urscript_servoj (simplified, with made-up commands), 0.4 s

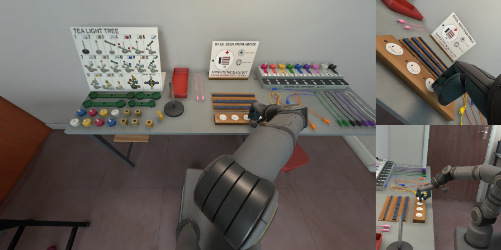R joints 67 -30 30 138 65 48 -78, 384 -81 34, 16 1 -99, 98 9 16, 0, tips 18 37 68, 15 38 104, 5 37 63. Torso joints 241. Base. Camera 9 166 479, 56 5 -83, 9 -100 0
servoj([1.1657, -0.5290, 0.5312, 2.4129, 1.1338, 0.8292, -1.3639])
rq_move(255)
set_thumb([0.018, 0.037, 0.068])
set_index([0.015, 0.038, 0.104])
set_middle([0.005, 0.037, 0.063])
set_torso([0.241])
set_base([0.000, 0.000, 0.0000])

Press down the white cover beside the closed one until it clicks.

servoj([1.1572, -0.4999, 0.5396, 2.4340, 1.1550, 0.7919, -1.4005])
set_index([0.014, 0.041, 0.105])
set_base([0.000, 0.000, 0.0001])
